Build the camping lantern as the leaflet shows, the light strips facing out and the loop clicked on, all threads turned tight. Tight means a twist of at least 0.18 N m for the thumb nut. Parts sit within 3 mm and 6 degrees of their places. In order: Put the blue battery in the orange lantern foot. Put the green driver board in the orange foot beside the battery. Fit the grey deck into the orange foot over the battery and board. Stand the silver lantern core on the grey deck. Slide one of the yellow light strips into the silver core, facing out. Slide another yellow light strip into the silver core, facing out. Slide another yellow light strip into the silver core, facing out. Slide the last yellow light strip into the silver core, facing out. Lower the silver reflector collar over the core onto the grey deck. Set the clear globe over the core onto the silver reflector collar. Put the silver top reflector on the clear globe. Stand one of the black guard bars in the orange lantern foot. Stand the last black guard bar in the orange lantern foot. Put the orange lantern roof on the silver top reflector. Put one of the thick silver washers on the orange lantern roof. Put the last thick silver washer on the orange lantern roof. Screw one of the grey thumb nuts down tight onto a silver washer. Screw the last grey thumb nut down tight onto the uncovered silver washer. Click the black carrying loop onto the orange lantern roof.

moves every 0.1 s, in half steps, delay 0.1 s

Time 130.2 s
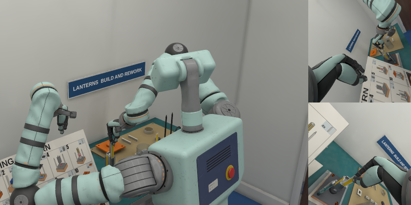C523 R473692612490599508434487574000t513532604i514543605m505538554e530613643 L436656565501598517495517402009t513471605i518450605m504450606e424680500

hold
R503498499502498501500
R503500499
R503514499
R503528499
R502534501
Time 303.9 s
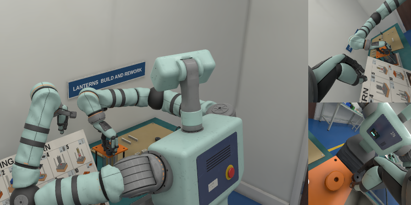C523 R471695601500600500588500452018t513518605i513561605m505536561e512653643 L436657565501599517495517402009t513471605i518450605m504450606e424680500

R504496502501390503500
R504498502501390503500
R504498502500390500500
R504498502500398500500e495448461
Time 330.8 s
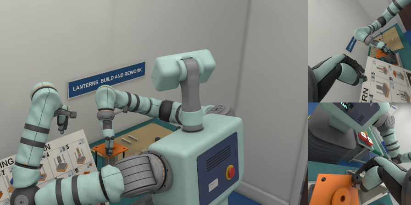C523 R471695600500600501512501401012t509521604i514555606m506538553e526676654 L436657565501598517495517402009t513471605i518450605m504450606e425680500

Rt501499500i500501500
Rt501498500i500502500
Rt502496500i500505500m500499503
Rt502497500i499505499m500499506
Rt502498501i499503500m500499506
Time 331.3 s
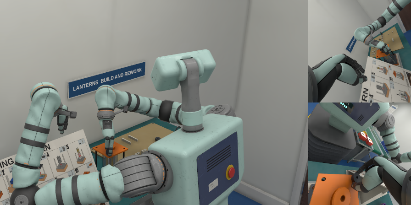C523 R471695600500600501512501401017t510518604i514560606m506537554e526676654 L436657565501598517495517402009t513471605i518450605m504450606e425680500

Rt502500501i499500500m500500505
Rm500500504
hold
hold
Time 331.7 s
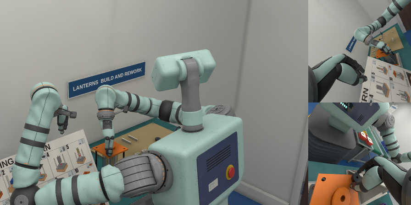C523 R471695600500600501512501401018t512518605i513561605m506536561e526676654 L436657565501598517495517402009t513471605i518450605m504450606e425680500

hold
R504482500t501497500i500503500
R506466502500498500500
R512468518500486500500
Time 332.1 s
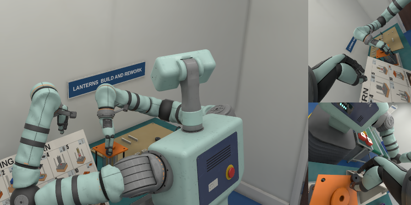C523 R471691601500600501513501401021t513516605i513563605m506536562e525674654 L436657565501598517495517402009t513471605i518450605m504450606e425680500

R521478537500472500500t500499500
R531490564500454500500
R541500585500438500500
R546506596500434500500
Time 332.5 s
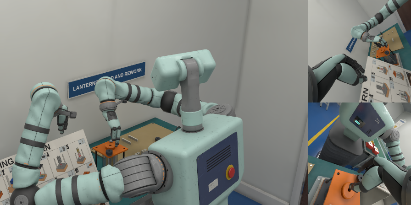C523 R477690614500600500545501410023t513515605i513564605m506536562e530663659 L436657565501598517495517402009t513471605i518450605m504450606e425680500

R547510597500436500500
R548512595503440499500
R546514596503442499500
R546518596502442501500
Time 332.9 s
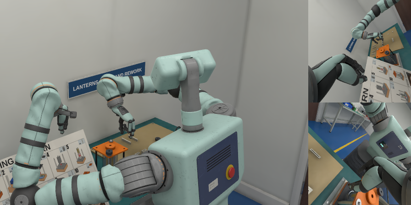C523 R487693635500600500580500440023t513515605i513564605m506536562e537648663 L436657565501598517495517402009t513471605i518450605m504450606e425680500

R546520596502442501500
R547520597503442499500
R547522597503444499500
R546524594503444499500
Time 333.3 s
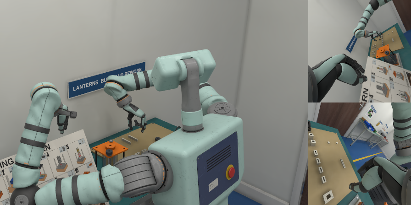C523 R496697654499600499597501474023t513515605i513564605m506536562e542639663 L436657565501598517495517402009t513471605i518450605m504450606e425680500

R545526593503442499500
R545528593503442499500e535498511
R545530593502444501500e542506514
R545534593504444502500
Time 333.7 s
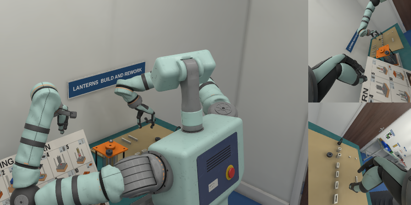C523 R505704674500600499599500516023t513515605i513564605m506536562e549635665 L436657565501599517495517402009t513471605i518450605m504450606e424680500

R544536591504442500500
R542544588503440499500
R540550585502442501500
R534556572502452501500
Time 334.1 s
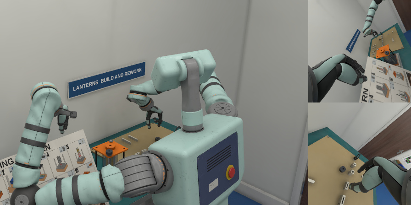C523 R515714697500600499580500560023t513515605i513564605m506536562e562639669 L436656565501598517495517402009t513471605i518450605m504450606e424680500

R527560558502462501500
R516552533504478502500
R508538512
R502522501
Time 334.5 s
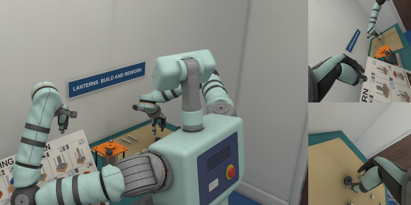C523 R519726705500600500568500573023t513515605i513564605m506536562e566645670 L436656565501599517495517402009t513471605i518450605m504450606e424680500

R501512498
R501504498
hold
hold
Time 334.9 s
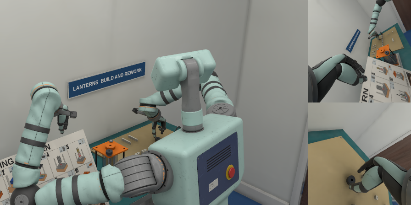C523 R519728705500600501568500573023t513515605i513564605m506536562e565646670 L436656565501599517495517402009t513471605i518450605m504450606e424680500

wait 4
R499496497
hold
hold
hold
R502508496
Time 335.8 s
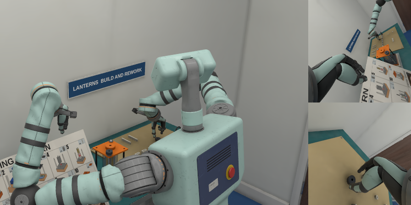C523 R519728705500600501568500573023t513515605i513564605m506536562e565646670 L436656565501599517495517402009t513471605i518450605m504450606e424680500

R502520496498500499500
R502522496
R501516498
R501510498
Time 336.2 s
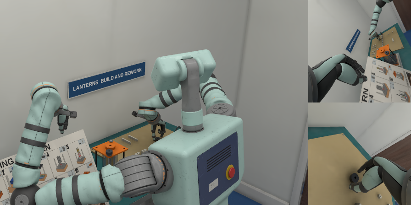C523 R519732705500600500568500573023t513515605i513564605m506536562e564648671 L436657565501599517495517402009t513471605i518450605m504450606e424680500

R501504498
R501500498
hold
hold
Rt500504500i500497500
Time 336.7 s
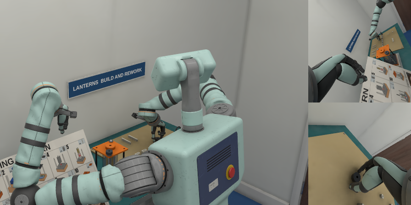C523 R519734705500600500568500573022t513515605i513564605m506536562e563649671 L436656565501599517495517402009t513471605i518450605m504450606e424680500

Rt500506500i500495500
Rt500506500i500495500
Rt500506500i500495500
Rt500505500i500494500
Rt500505500i500494500
